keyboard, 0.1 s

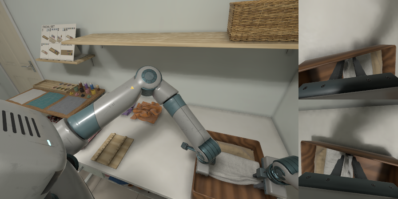R 443 687 329, 13 94 33, -33 35 -87, 33. L 216 687 416, 13 94 33, 33 -35 87, 34. Base. Camera 1533, -4 54 84, 100 7 0

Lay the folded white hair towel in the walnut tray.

R> r1 s1 k1 z12 L> a1 s1 k1 z11
